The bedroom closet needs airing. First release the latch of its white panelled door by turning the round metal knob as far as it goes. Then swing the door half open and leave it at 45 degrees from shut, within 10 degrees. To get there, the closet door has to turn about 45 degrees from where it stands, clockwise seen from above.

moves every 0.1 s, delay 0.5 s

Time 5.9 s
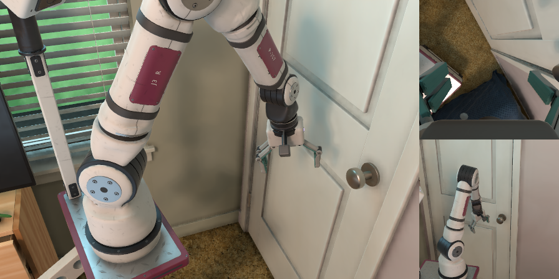C536 R558658440526596510594477477120e496533399

R504497501499505495500
R504498501499505495500
R503497501498504495500
R503497500498504495500
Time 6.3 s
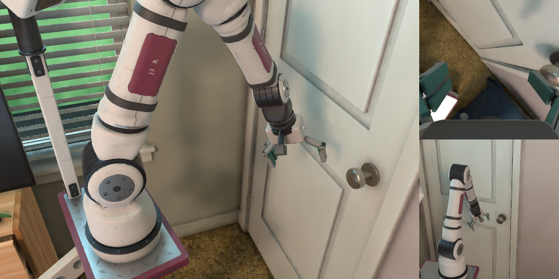C536 R564658445542590511585465461120e491532413

R503497501498505495500
R503498501497506495500
R505496500496506494500
R507494500495507491500
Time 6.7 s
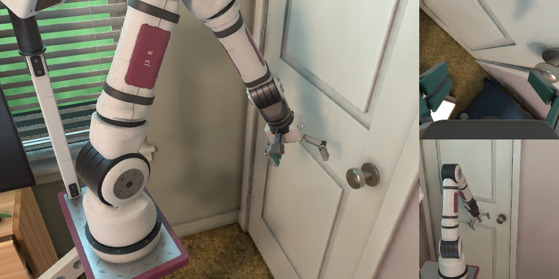C536 R565658445548587507580460456120e487533422

R508493500493509488500
R510491499490511484500
R511490497488513481500
R511490497487513479500
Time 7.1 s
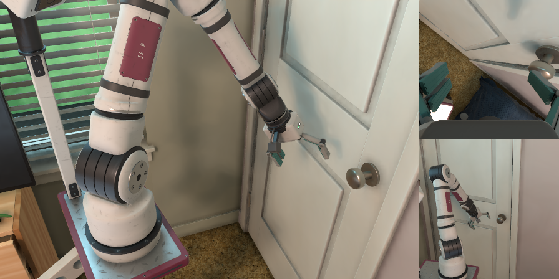C536 R567658446555584499573452452120e478538441

R510491495486512478500
R508493495487510480500
R505495496490507484500
R503496496493505489500
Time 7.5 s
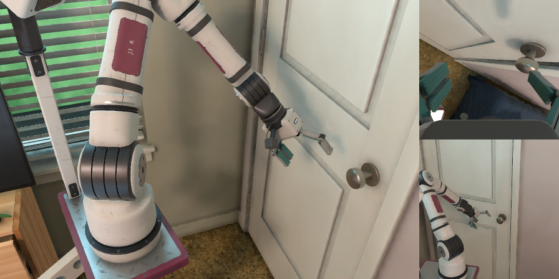C536 R571655445569570481555433450120e462557469

R501498497496503493500
R501499498498501496500
hold
hold
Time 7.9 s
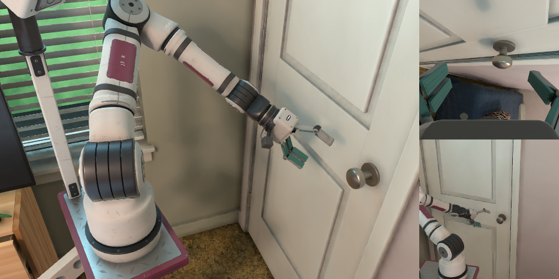C536 R575652444580545460526414457120e453579484

hold
hold
R499498498
R499497497
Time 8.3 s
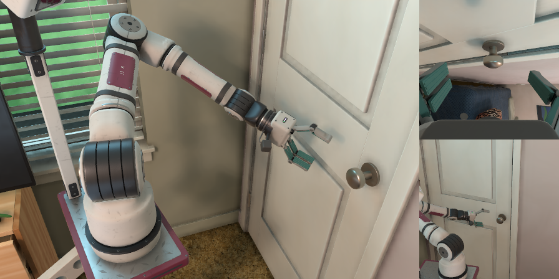C536 R577652443582531453513408462120e449592489

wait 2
R509502491498500499480
R519506482495500498468
R528509475493500498500
R532510472493500497500
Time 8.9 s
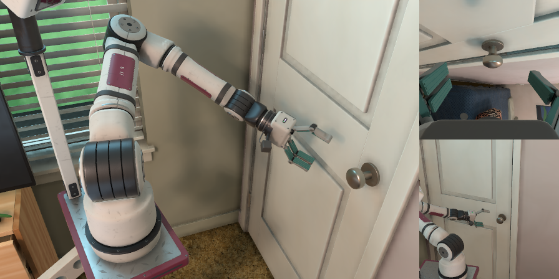C536 R576652443582531453513408462120e449591489

R532510474495500497500
R528508478496500498500
R522504483
R514502489499499500460
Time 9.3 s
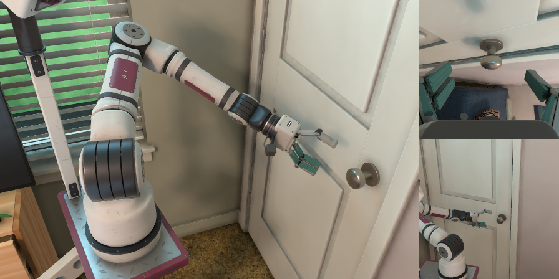C536 R582654438583528451512406467091e455605493

R507500494500499500460
R503499497500500500460
R501499499500500500460
R500499499500500500490
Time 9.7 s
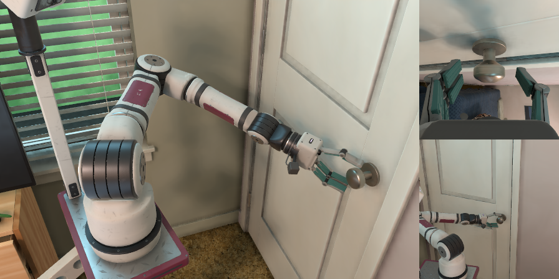C536 R595659427583521449509404474088e467625494

R500499499500500500490
R500499499500500500490
hold
hold
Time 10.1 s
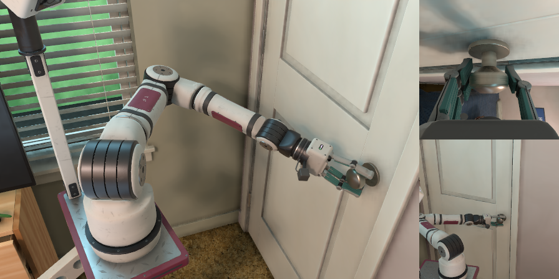C536 R598659425583521449509404475051e469628493

hold
R500499499506500502500
R500499499511500504500
R500499499515500505500
R500499499517500506500e512463496
R500499499518500507500
R500499499519500507500
R500499499519500507500
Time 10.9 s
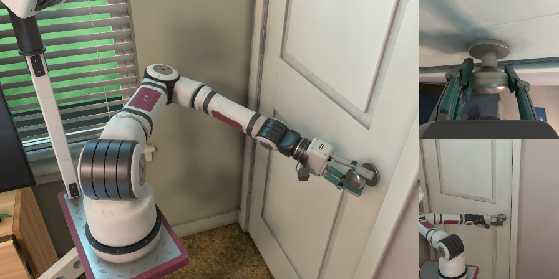C536 R598659425583524450510405471051e470626493

R500499499519499506500
R500499499519499506500e519461483
R500498499518500507500e520461480
R500498498518500507500
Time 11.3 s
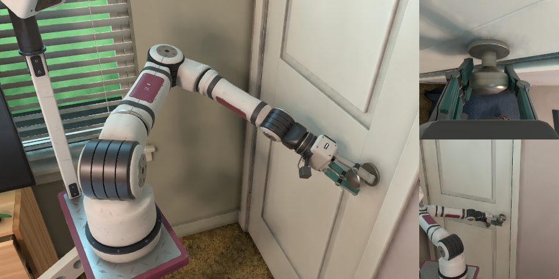C536 R598660425580544459518418447051e476605491

R501498498519499506500
R501498498518499506500
R501498498515499505500
R501498498512499504500
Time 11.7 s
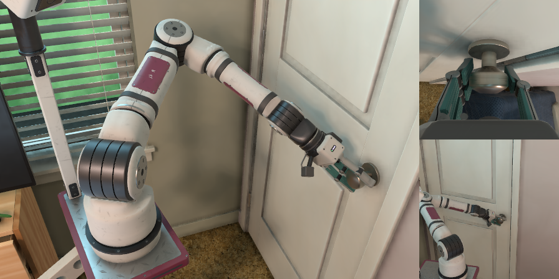C536 R598660426575561474525437426051e483587484

R500498497510500504500
R500497497507500503500
hold
hold
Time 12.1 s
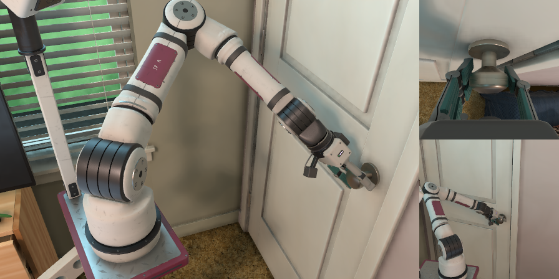C536 R598661427569572491530460413051e491574474

R498497496
R494497495503502500500
R485497493502503500500
R474497490502505500500
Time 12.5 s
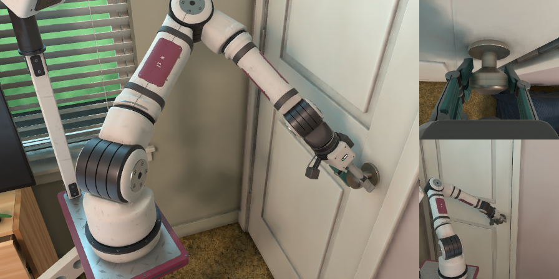C536 R598661427566575497532469410051e493570471

R460497487499508500500
R453498486494508499500
R457498490490508498500
R458498492486508498500
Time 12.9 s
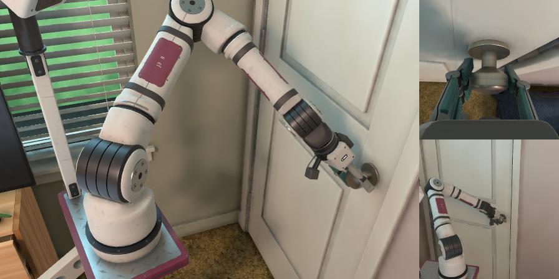C536 R597661427567574497531469410051e493570471

R457498493485508498500
R457498495484508499500
R457498496484508499500
R458499498484508499500
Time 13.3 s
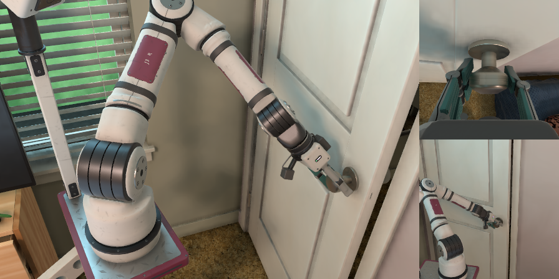C536 R580661422568572483519460410051e477570476

R458499499485508500500
R458499501485507500500
R458499503484507501500
R458499505484507501500
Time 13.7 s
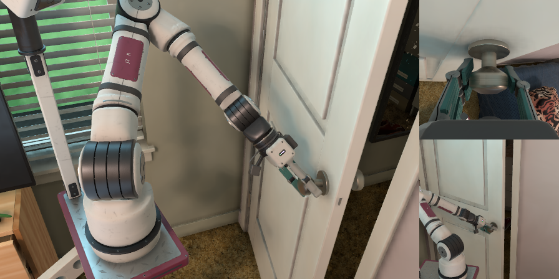C536 R561660420566562457507438422051e456572480

R459499506484507502500
R458499508484507502500
R457500510487507503500
R454500513494508502500
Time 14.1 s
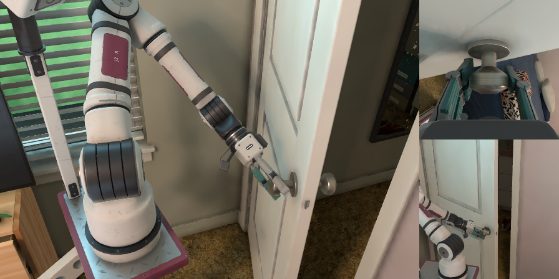C536 R542660420560547436498420440051e446568477

R451500515498508502500
R450500517500508502500
R451500519501508502500
R451500521501508502500
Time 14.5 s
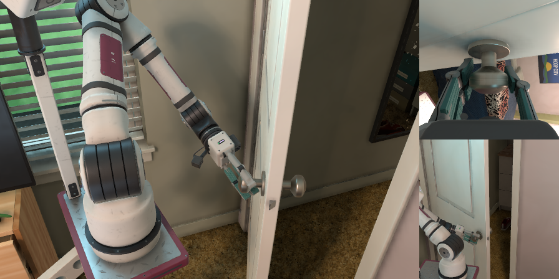C536 R524659422551531420493408461051e440569477

R454500522501508502500
R458500522502507502500
R464499521502505502500
R472499518501503502500
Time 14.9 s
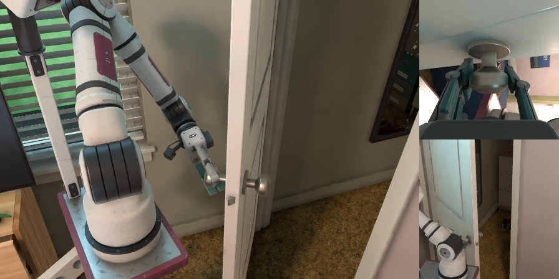C536 R502659427539529413488407464051e433566472

R480499513
R487499509
R493499505
R498499503
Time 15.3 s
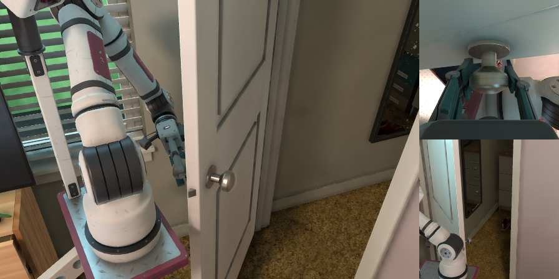C536 R485659434529529409484408466051e429564470

hold
hold
R500498503502498503540
R499498505502498503540
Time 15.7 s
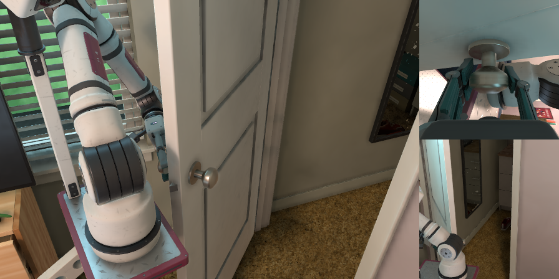C536 R477659439527528408482407467051e426565469

R498496507502498502540
R496494510501499501540
R493491519500500501529
R491489527
R490488530
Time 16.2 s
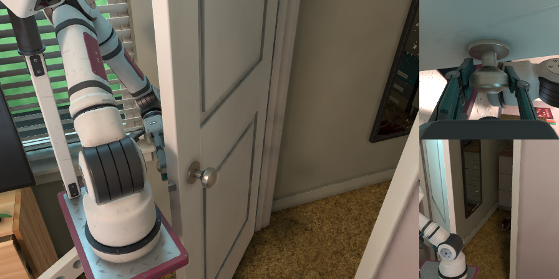C536 R477659440528529408484407466062e426564468

R491489529
R493491523
R495493515
R497495506
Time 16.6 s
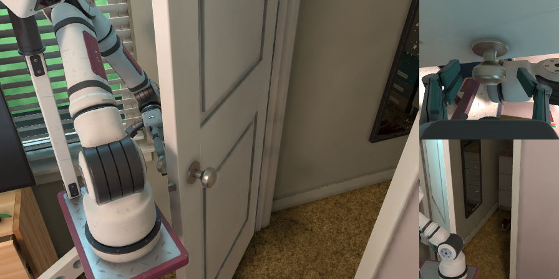C536 R475656447528530409485408465092e426563468

R499498501
hold
hold
hold
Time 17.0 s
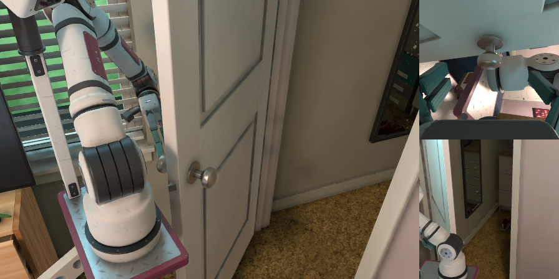C536 R471653459528530409485408465120e426564468

hold
hold
hold
R500498499
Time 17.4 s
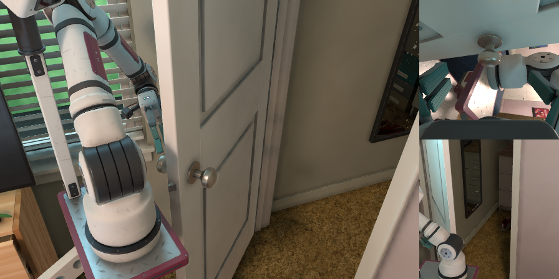C536 R471652460528530409485407465120e426564468

hold
hold
hold
hold
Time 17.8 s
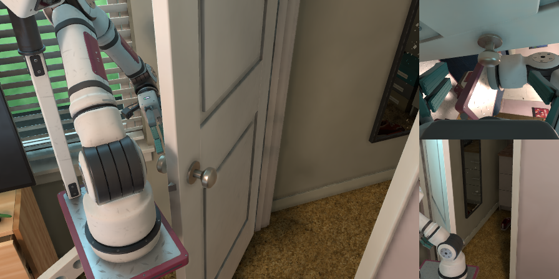C536 R471652460528530409485407465120e425564469

hold
hold
hold
hold
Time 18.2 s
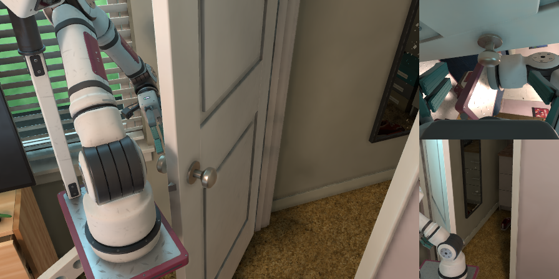C536 R471652460528530409485407465120e426564469

done
